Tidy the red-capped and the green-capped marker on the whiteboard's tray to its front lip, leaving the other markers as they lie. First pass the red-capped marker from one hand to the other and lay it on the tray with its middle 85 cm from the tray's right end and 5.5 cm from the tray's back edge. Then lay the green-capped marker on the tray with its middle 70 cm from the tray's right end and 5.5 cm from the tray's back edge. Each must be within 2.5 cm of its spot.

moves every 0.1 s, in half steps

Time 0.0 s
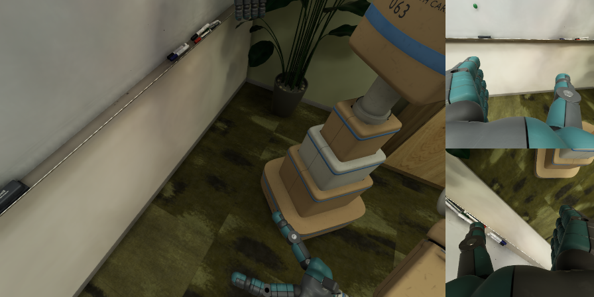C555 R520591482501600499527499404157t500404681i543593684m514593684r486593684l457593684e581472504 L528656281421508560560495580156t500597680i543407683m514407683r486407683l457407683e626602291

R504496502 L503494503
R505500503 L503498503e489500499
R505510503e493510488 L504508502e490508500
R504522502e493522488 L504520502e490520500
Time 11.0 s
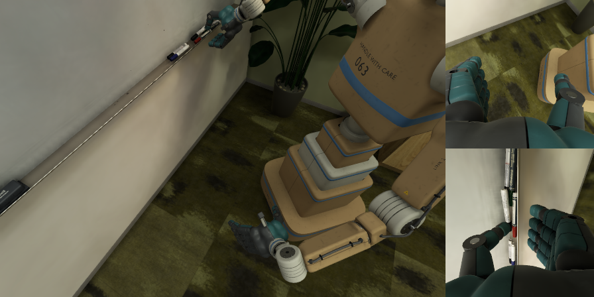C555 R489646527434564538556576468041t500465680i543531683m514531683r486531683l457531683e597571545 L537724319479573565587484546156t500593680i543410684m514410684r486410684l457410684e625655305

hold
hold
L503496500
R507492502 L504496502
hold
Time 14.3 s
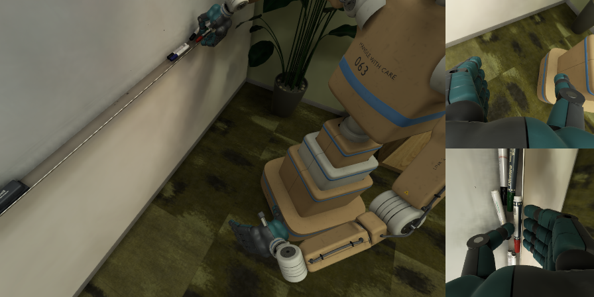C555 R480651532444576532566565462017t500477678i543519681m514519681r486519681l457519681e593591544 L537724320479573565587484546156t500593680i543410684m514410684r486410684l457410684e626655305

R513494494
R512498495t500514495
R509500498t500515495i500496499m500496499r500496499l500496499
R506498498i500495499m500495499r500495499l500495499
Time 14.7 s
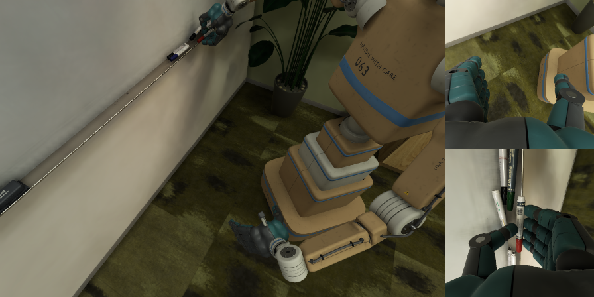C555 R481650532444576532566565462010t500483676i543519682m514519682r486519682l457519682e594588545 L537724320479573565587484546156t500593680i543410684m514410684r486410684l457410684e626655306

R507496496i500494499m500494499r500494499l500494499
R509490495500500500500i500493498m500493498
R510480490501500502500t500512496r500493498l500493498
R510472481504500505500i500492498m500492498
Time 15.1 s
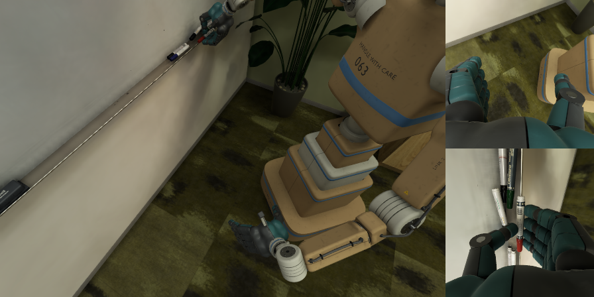C555 R482648530444576532566565462010t500483676i543519682m514519682r486519682l457519682e594585545 L537724320479573565587484546156t500593680i543410684m514410684r486410684l457410684e626655305

R509470467505500509500r500493498l500493498
R507470455507500512500t500513496
R506474456507500512500
R503480466506500511500
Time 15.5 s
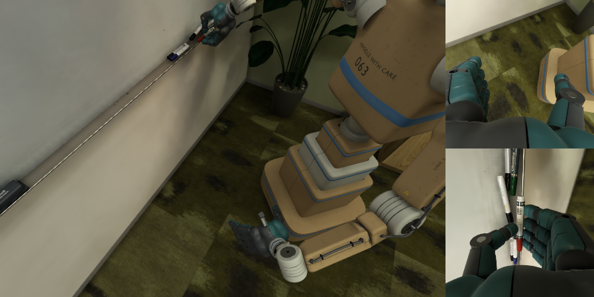C555 R483643521438570536560572465010t500483677i543518682m514518682r486518682l457518682e593589544 L537724319479573565587484546156t500593680i543410684m514410684r486410684l457410684e626655305

R503488482t500515494i500491497m500492497r500492497l500492497
R504492492
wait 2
R504496502
hold
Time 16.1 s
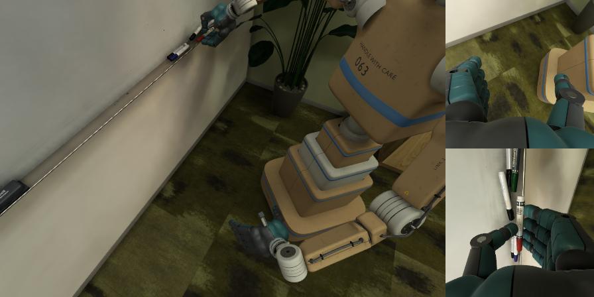C555 R482642520437569536559573466009t500483677i543518682m514518682r486518682l457518682e593592544 L537724320479573565587484546156t500593680i543410684m514410684r486410684l457410684e626655306

R505498496497502500500
R505502488495502497500
R510510474488504492500
R511518457480508485500
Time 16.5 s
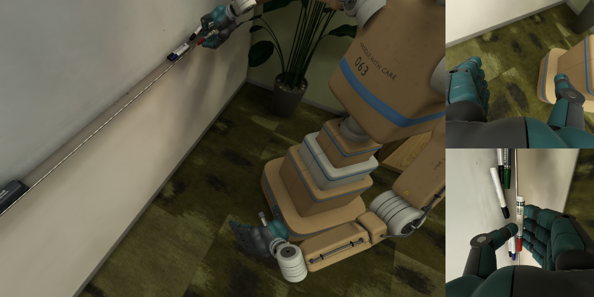C555 R483645516441574533562568460009t500483677i543518682m514518682r486518682l457518682e591596543 L537724320479573565587484546156t500593680i543410684m514410684r486410684l457410684e626655306

R515526443475510482500
R518534433472510479500
R519540429472512479500
R519546422472512479500
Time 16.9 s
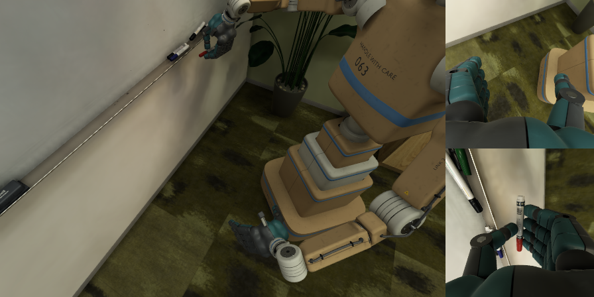C555 R486653501456587520567547443009t500483677i543518682m514518682r486518682l457518682e584611535 L537724320479573565587484546156t500593680i543410684m514410684r486410684l457410684e626655306

R520552421472512479500
R522554420473512480500
R522556420473512480500
R522556417475512482500
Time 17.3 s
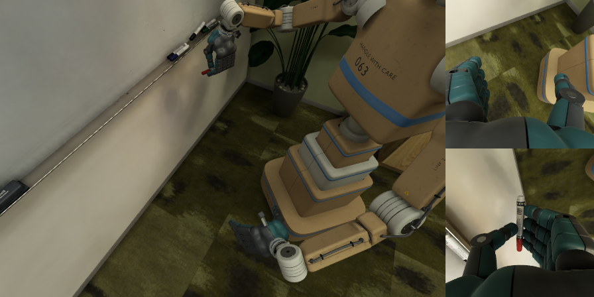C555 R490666483471596505567524429009t500483677i543518682m514518682r486518682l457518682e579627523 L537724320479573565587484546156t500593680i543410684m514410684r486410684l457410684e626656306

R521556418476512481500
R521556418476512481500
R521556418476512481500
R522558420478512482500
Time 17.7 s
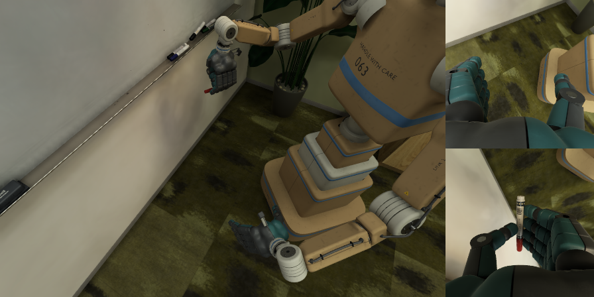C555 R494679465485598490562501422009t500483677i543518682m514518682r486518682l457518682e576640509 L537724320479573565587484546156t500593680i543410684m514410684r486410684l457410684e626656306

R522556420478512482500
R521556418478514482500
R521556418478512482500
R523558418478512482500
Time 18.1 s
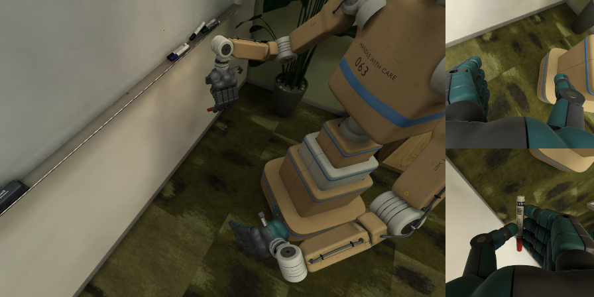C555 R499692447497597474553480418009t500483677i543518682m514518682r486518682l457518682e576648496 L537724319479573565587484546156t500593680i543410684m514410684r486410684l457410684e626656306

R523556418478512482500
R521556418479512481500
R521554418479512481500
R524556416479514484500
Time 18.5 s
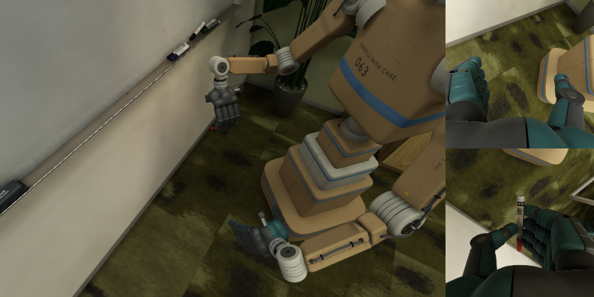C555 R503705428508591459542460418009t500483677i543518682m514518682r486518682l457518682e577654483 L537724319479573565587484546156t500593680i543410684m514410684r486410684l457410684e626656306

R525556417479514484500
R525556420479512484500
R524552423479512484500
R524550426482512484500
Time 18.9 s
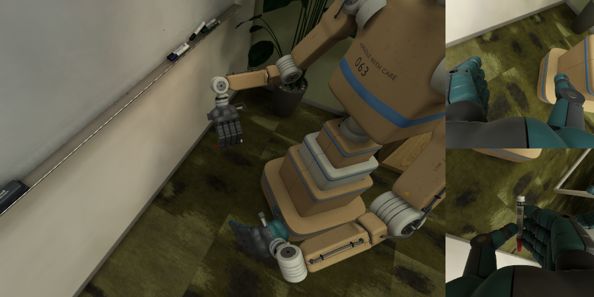C555 R508717410515582445528443423009t500483677i543518682m514518682r486518682l457518682e578657473 L537724319479573565587484546156t500593680i543410684m514410684r486410684l457410684e626656306

R519540438484512487500
R513526456488508492500
R509514477493504495500
hold
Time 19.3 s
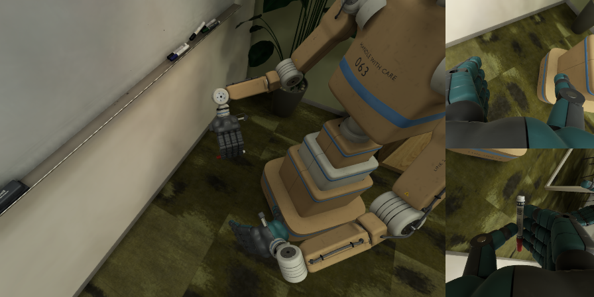C555 R510723401518577438520436426009t500483677i543518682m514518682r486518682l457518682e578658467 L537724319479573565587484546156t500593680i543410684m514410684r486410684l457410684e626656306

R503498500
hold
hold
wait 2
R498500501
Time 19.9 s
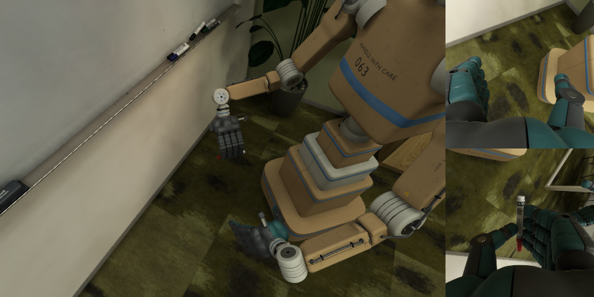C555 R510723401518577438521436426009t500483677i543518682m514518682r486518682l457518682e578658466 L537724319479573565587484546156t500593680i543410684m514410684r486410684l457410684e626656306

R497500503
hold
hold
hold
R501500502 L503500500
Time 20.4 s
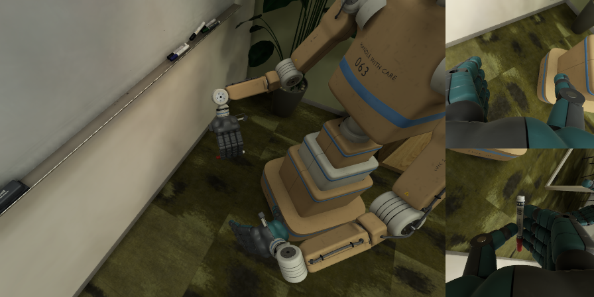C555 R510723402518577438521436426009t500483677i543518682m514518682r486518682l457518682e578658466 L537724319479573565587484546156t500593680i543410684m514410684r486410684l457410684e626656306

R503510500e495510497 L503510500e490510500
R503520500e495524497 L501520502e492522499
R503532500e496536498 L503530503e492534499
R501538502m500491497r500493498l500493498e493540498 L501538502e492540499
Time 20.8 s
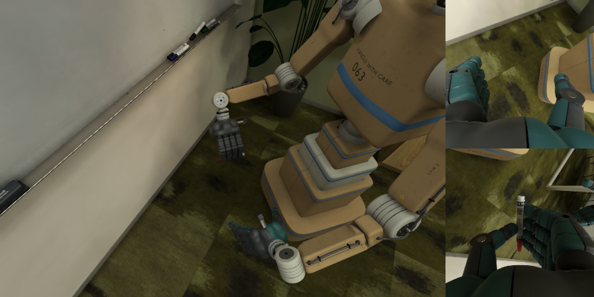C555 R510730402518577438520436426009t500483677i543518682m514518682r486518682l457518682e578662466 L537730319480573565587484546156t500593680i543410684m514410684r486410684l457410684e626660305

R501548502e492542496 L503548500e490542500
R501550502e492542496 L503550500500500500500e489542499
R503542500e493542498 L503544500e492542499
R503538500e494542499 L501538502e493542498
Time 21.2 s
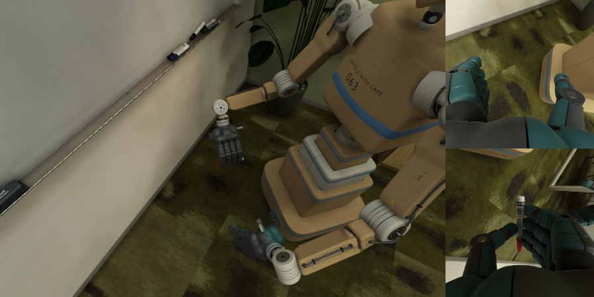C555 R510740402518577438520436426009t500483677i543518683m514518683r486518683l457518683e578672466 L538741319480573565587483546156t500593680i543410684m514410684r486410684l457410684e626670305

R501538502e493542498 L501536502e493542498
R501540502e493542498 L503540503e492542499
R501536502e493542498 L501538502e493542498
R501538502e493542498 L501538502e493542498
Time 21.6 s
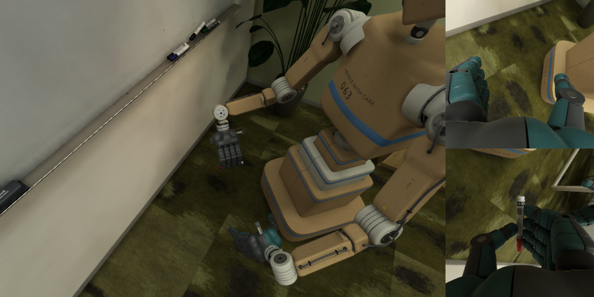C555 R510750402518577438520436426009t500483677i543518683m514518683r486518683l457518683e578682467 L538750319480573565587483546156t500593680i543410684m514410684r486410684l457410684e626679305

R501536502e494542499 L503534500e495542497
R503538500e493542498 L503536500e493542498
R503536500e494542499 L503536500e493542498
R501536502e493542498 L501536502e492542496
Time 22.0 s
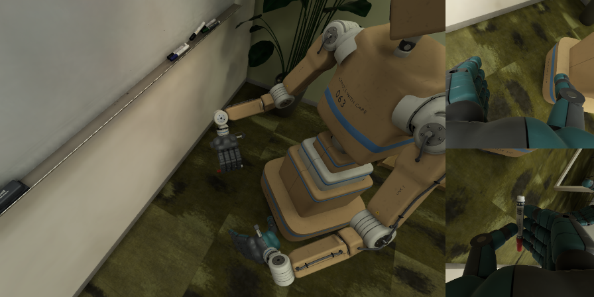C555 R510757402518577438520436426009t500483677i543518683m514518683r486518683l457518683e578692467 L538758319480573565587483546156t500593680i543410684m514410684r486410684l457410684e627689304

R500534500e492542499 L501536502e492542496
R500536500e493542498 L501536502e492542496
R503538500e493542498 L500536500500500500500e492542496
R503536500e494542499 L500534500e493542495
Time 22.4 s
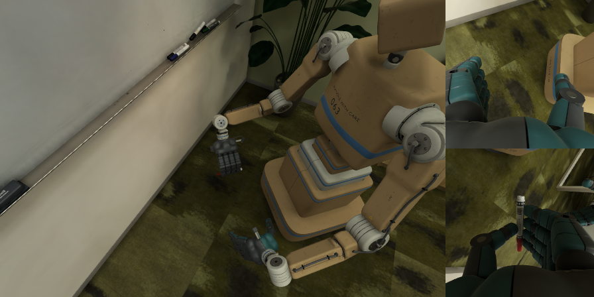C555 R510767402518577438520436426009t500483677i543518683m514518683r486518683l457518683e578701468 L538768319480573565587483546156t500593680i543410684m514410684r486410684l457410684e627698304

R500534500e493542501 L500536500e493542495
R500532500e493544501 L500534500e496542495
R500526500e494544502 L498524501e498544494
R498514501e494534502 L498512501e498532494
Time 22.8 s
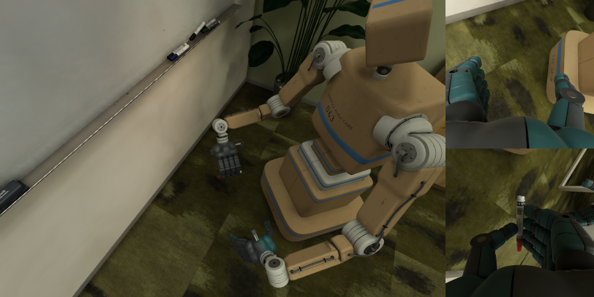C555 R510773402518577438520436426009t500483677i543518683m514518683r486518683l457518683e578711469 L537774319480573565587483546156t500593680i543410684m514410684r486410684l457410684e627708302

hold
R500496500
hold
hold
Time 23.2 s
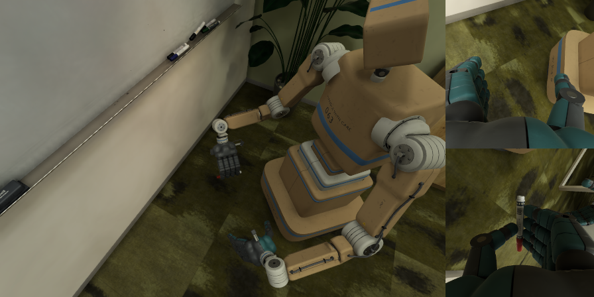C555 R510774402517577438520436426009t500483677i543518683m514518683r486518683l457518683e578713469 L537775319480573565587483546156t500593680i543410684m514410684r486410684l457410684e628709302

hold
hold
R501504502 L501504502
R501516502e495514497 L503514500e494516499
R503528500e496530498 L504526502e496530498
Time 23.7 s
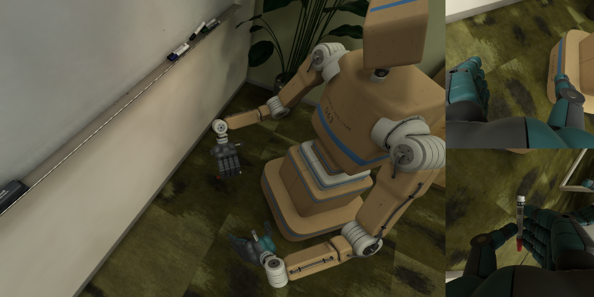C555 R510775402517577438520436426009t500483677i543518683m514518683r486518683l457518683e577714469 L537776319480573565587483546156t500593680i543410684m514410684r486410684l457410684e628710302

R504538502e496542501 L504536502e497542497
R501542502500500500500e494544499 L501542502e495544497
R504550502e493546498 L503552500e492546499
R503548500e493544498 L503550500e492544499
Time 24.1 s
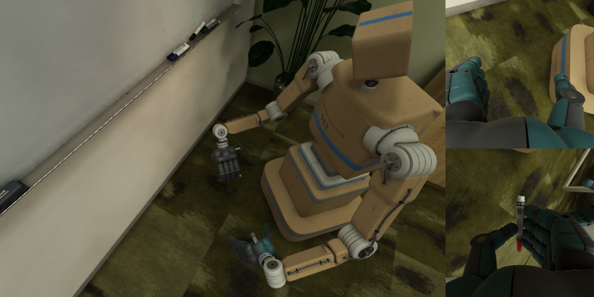C555 R511786402518577438520436426009t500483677i543518683m514518683r486518683l457518683e578724470 L538787320480573565587483546156t500593680i543410684m514410684r486410684l457410684e628720301

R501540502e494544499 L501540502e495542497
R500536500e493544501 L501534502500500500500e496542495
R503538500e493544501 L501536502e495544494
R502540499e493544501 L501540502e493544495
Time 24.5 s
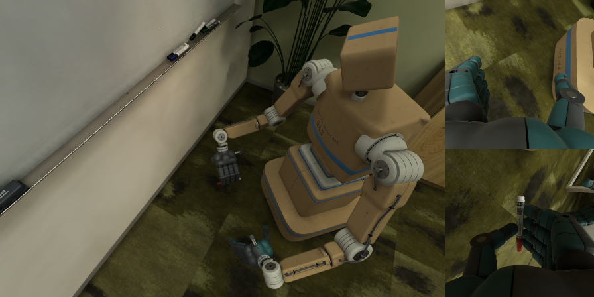C555 R511796402518577438520436426009t500483677i543518683m514518683r486518683l457518683e578733471 L538796320480573565587483545156t500593680i543410684m514410684r486410684l457410684e628729300

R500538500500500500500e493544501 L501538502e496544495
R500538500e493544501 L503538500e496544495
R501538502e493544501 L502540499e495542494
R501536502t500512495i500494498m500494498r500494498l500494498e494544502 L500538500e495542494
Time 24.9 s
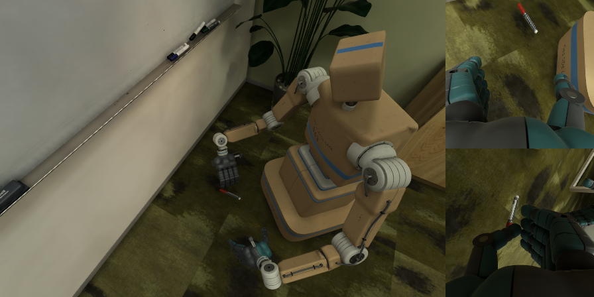C555 R511805402518577438520436426000t500492674i543512681m514512681r486512681l457512681e577743472 L538805320480573565587483546156t500593680i543410684m514410684r486410684l457410684e629738299

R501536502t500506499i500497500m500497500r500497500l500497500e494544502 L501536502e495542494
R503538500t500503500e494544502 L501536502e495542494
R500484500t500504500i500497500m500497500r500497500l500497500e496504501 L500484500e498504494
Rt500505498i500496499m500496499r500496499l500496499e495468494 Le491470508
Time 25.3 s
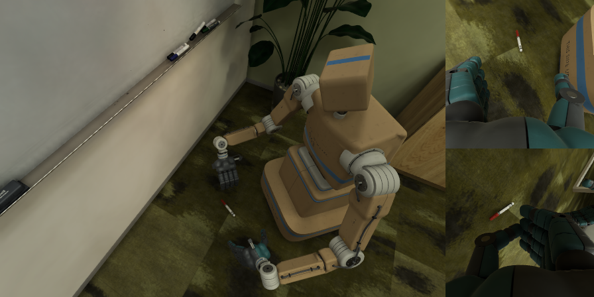C555 R511810402518577438519436426000t500494674i543510681m514510681r486510681l457510681e577750473 L538811320481573566587482546156t500593680i543410684m514410684r486410684l457410684e630745297

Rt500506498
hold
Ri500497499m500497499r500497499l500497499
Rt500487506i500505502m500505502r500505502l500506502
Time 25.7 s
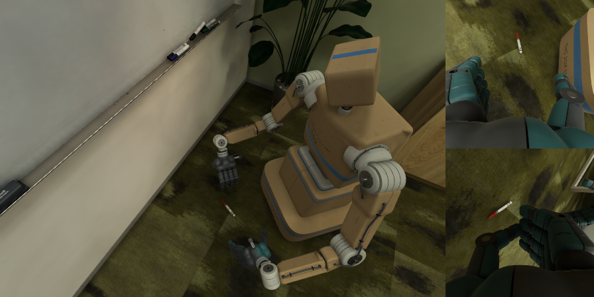C555 R511808402518577438520436426000t500495674i543510681m514510681r486510681l457510681e577746472 L538808320480573566587483546156t500593680i543410684m514410684r486410684l457410684e629741298

hold
R503502500i500505502m500505502r500505502l500505502 L503500500
R504514502e495514497 L504514502e494514502
R506532501502500499500e494532499 L505532503e494532499
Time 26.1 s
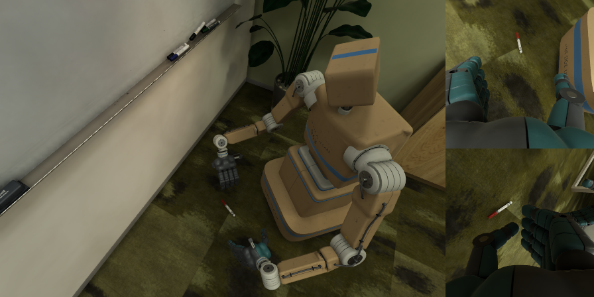C555 R511808402518577438520436426005t500484679i543515683m514515683r486515683l457515683e577747472 L538808319480573565587483545156t500593680i543410684m514410684r486410684l457410684e629742298

R504546502e494544499 L505548503500500497500e495544497
R503552500e493546501 L503552500e492546496
R501546502e493544501 L500544500e493544495
R500538500e493544504 L500538500e495542494
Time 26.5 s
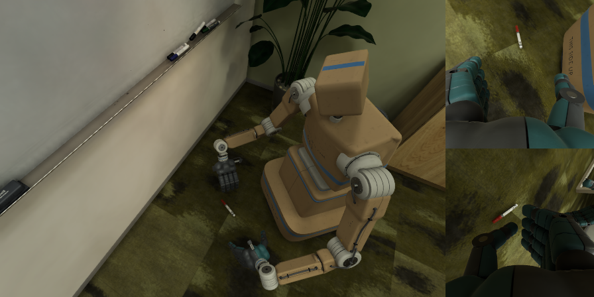C555 R512820402519577439519436425007t500482680i543515683m514515683r486515683l457515683e577757473 L539821320482573566587481545156t500593680i543410684m514410684r486410684l457410684e629752298

R499536498e491544502 L497536500e496542493
R499534498e491544502 L499534498e496542493
R497524500e491542508 L497524500500500503500e498540488
R494506499498500501500e491528508 L496506498e500526490
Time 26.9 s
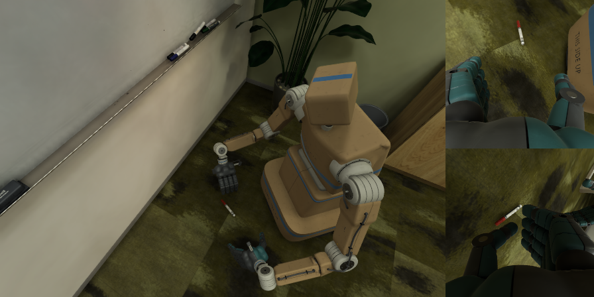C555 R511828402518577439520436426007t500482680i543515683m514515683r486515683l457515683e576766474 L539829320481573565587482545156t500593680i543410684m514410684r486410684l457410684e630760295

L497496500
hold
hold
R503500500500500500500
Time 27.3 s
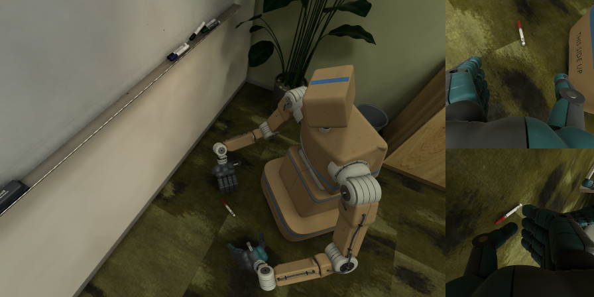C555 R511827402518577438520436426007t500482680i543515683m514515683r486515683l457515683e576767475 L538828320480573565588483545156t500593680i543410684m514410684r486410684l457410684e630761294

hold
R502502499503502500500
R500506497504508499500
R499510493510514497500
